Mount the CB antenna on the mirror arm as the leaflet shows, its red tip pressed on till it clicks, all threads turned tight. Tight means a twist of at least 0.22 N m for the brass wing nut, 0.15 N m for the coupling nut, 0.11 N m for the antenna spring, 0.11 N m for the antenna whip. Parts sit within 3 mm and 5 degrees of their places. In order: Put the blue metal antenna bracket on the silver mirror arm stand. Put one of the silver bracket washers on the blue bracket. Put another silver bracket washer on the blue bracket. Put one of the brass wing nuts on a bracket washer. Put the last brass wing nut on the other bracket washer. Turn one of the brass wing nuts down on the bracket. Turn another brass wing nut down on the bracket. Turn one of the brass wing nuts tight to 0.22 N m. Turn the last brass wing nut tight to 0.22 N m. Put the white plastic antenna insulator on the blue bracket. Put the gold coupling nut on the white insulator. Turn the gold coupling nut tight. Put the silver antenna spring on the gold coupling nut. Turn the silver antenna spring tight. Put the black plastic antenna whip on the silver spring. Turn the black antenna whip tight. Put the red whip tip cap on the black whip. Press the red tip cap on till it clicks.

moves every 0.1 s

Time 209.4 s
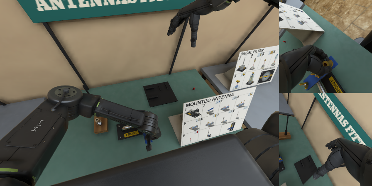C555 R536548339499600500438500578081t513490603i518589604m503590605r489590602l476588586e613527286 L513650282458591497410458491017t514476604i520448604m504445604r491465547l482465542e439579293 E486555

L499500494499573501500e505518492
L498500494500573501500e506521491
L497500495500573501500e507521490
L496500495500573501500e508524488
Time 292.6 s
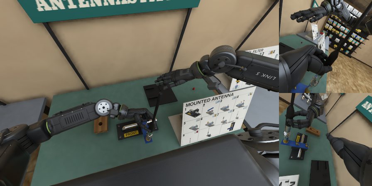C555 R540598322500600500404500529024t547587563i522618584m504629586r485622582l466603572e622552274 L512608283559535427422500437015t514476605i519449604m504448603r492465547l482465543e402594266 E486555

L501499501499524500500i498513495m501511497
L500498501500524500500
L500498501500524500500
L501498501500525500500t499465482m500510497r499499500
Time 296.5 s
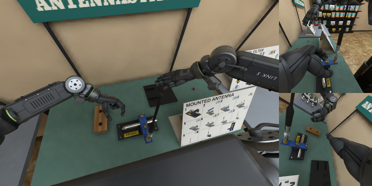C555 R540598322500600500404500529024t547587563i522618584m504629586r485622582l466603572e623552273 L473612296528577443410500457040t512487604i520435605m505434605r492466555l482467550e388577262 E486555

L452503495519491510500
L453503495518491510500
L453504494518491511500
L453504495518491512500
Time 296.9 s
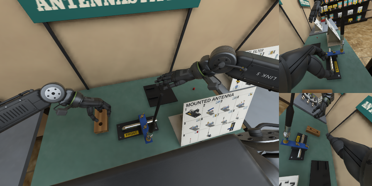C555 R540598322500600500404500529024t547587563i522618584m504629586r485622582l466603572e623552273 L458614296523590463415500447040t512487604i520435605m505434605r492466555l482467550e378571248 E486555

L452504495518491512500
L451504494517491512500
L448505494517491513500
L446505494516491513500
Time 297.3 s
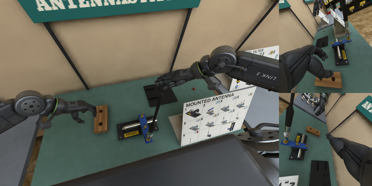C555 R540598322500600500404500529024t547587563i522618584m504629586r485622582l466603572e623552273 L441616295513598484421500438040t512487604i520435605m505434605r492466555l482467550e373564232 E486555

L444505494515491514500
L446505495514492513500
L461504496510494510500
L478502497
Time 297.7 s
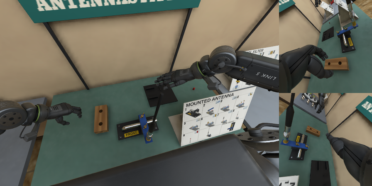C555 R540598322500600500404500529024t547587563i522618584m504629586r485622582l466603572e623552274 L425617295501600499427500432040t512487604i520435605m505434605r492466555l482467550e372557218 E486555

hold
hold
hold
hold
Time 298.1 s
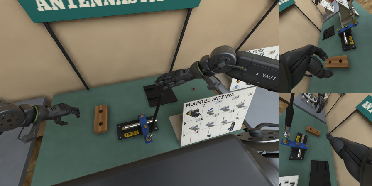C555 R540598322500600500404500529024t547587563i522618584m504629586r485622582l466603572e623552273 L423617295500600500427500431040t512487604i520435605m505434605r492466555l482467550e372556216 E486555

B500498500
B500490500
B500479500
B500468501
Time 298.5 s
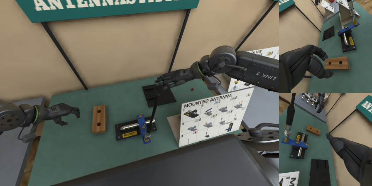C555 R541597322501600500404501529024t547587563i522618584m504629586r485622582l466603572e624552274 L424618295500600500427500431040t512487604i520435605m505434605r492466555l482467550e372556217 E486555

B500459501
B501451500
L503499500 B501444500
B500440501
